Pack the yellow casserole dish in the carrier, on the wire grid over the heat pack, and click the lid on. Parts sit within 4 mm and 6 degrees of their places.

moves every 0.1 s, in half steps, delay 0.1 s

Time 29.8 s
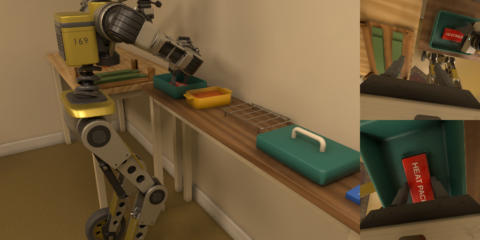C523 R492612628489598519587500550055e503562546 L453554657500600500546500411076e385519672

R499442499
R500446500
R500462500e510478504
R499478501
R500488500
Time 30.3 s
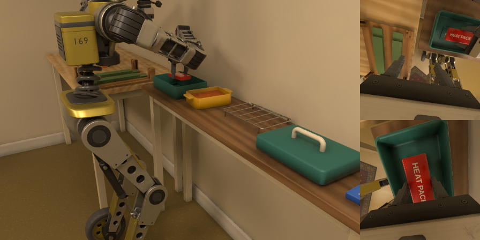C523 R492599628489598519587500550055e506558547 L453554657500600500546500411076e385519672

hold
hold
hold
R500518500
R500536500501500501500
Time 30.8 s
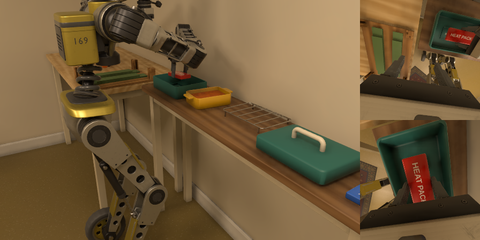C523 R492598628489598519587500550055e506557547 L453554657500600500546500411076e385519672

R499550499
R499554499
R500546500
R500534500
R499520501
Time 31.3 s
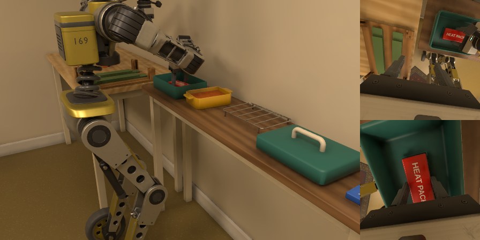C523 R492611628488597520587500550055e504562546 L453554657500600500546500411076e385519672

R499510499
R499508499
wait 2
R499502501
R497498503501500501500
R497500503503502503500
R497502503507502504500
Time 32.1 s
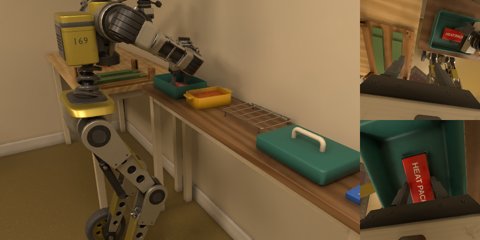C523 R492612629489597520587500550055e503563546 L453554657500600500546500411076e385519672

R501504501507500504500
R503506500507500504500
R500506500504500504500
R499504499503500503500
hold
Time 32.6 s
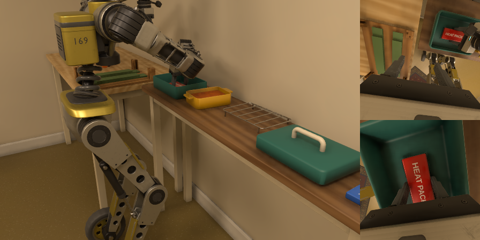C523 R492613629485595526587500549055e504565543 L453554657500600500546500411076e385519672

hold
R500504500500500500522
hold
hold
hold
R499500499
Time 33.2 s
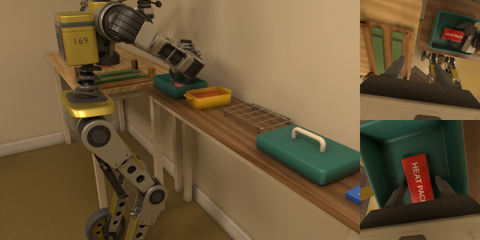C523 R492613629485595526587500550076e504565543 L453554657500600500546500411076e385519672

R499484499
R499464499
R504442496500502500500
R511432488500506500500
R528436466497516500500
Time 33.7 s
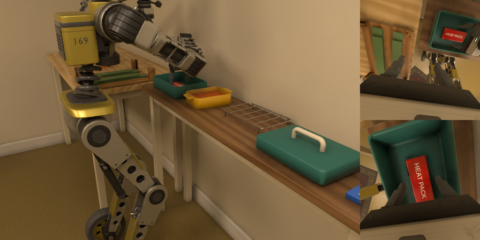C523 R492604628486595526587500549077e505563543 L453554657500600500546500411076e385519672

R545450443496526499500
R558474429494534498500
R561494423491536498500
R562504418490536499500e530506430
R562504418493536499500e527502430
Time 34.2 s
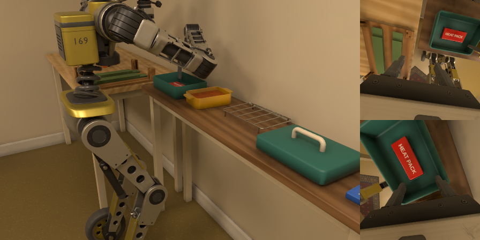C523 R504596614493597525596500527077e514562531 L453554657500600500546500411076e385519672

R560504420493536499500
R560504420492536501500
R560504420492536501500
R560504420492536501500
R559504419492536501500
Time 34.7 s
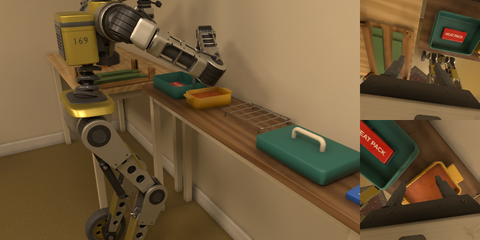C523 R521597590501598519599500490077e519563512 L453554657500600500546500411076e385519672

R559504419493536502500
R559504419493536502500
R559504419492536503500
R558502420492536503500
R558502420492536503500
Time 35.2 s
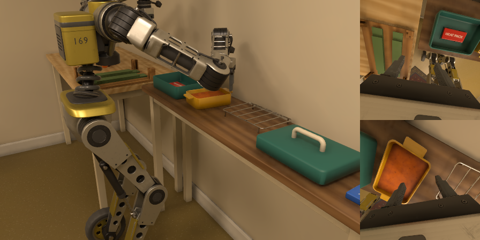C523 R537597568504599511590501457077e520562495 L453554657500600500546500411076e385519672

R558504420493536502500
R559504419495538503500
R559502419493538505500
R558502420493536505500
R555506423495534506500
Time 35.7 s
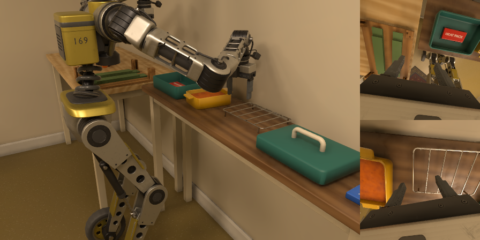C523 R552598546503600504571500429077e519559482 L453554657500600500546500411076e385519672

R551508428496532504500
R540510442497526503500
R530508460497518503500
R517506478499512501500
R508502488
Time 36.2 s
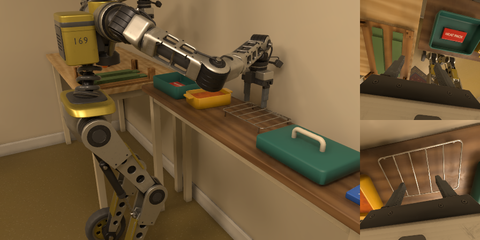C523 R563600531499600500552501414077e518557476 L453554657500600500546500411076e385519672

R502500494499502499500
R501500499
hold
hold
R501520501
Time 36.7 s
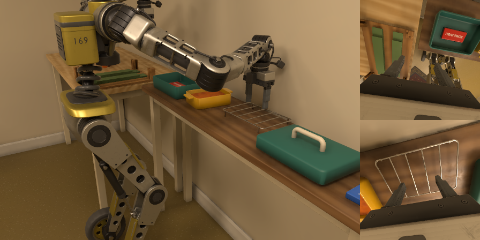C523 R564600530500600500550500414077e518556475 L453554657500600500546500411076e385519672

R500540503
R499550501
R500542500e496508499
R500528500
R500516500
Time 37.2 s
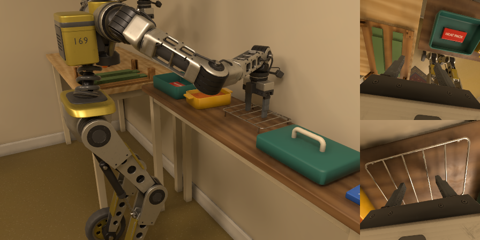C523 R564609530500600500550500414077e517559476 L453554657500600500546500411076e385519672

hold
hold
hold
R500500500500500500460
R500500500500500500460
R500500500500500500460
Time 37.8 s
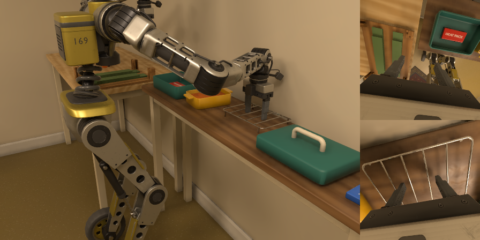C523 R564611530500600500550500414077e516559476 L453554657500600500546500411076e385519672

R500500500500500500460
R500500500500500500490
R500500500500500500490
R500488500500500500490
R500470500
R496446507
R486428519
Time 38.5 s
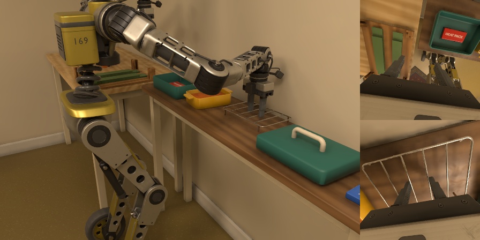C523 R564609530500600500550500414048e517559476 L453554657500600500546500411076e385519672

R470430540
R453452565
R441474581e516494539
R437486586e519484539
R434492586e518486546
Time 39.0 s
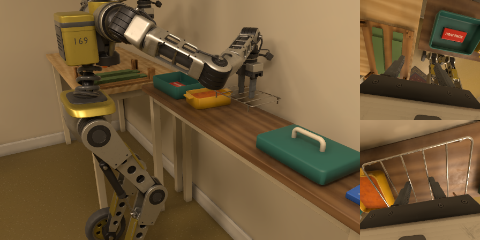C523 R555595543500600500550500414048e520556481 L453554657500600500546500411076e385519672

R433494588e516490554
R436492587e514492560
R436492587e512488564
R434492586e510486570
R434492586e505488576
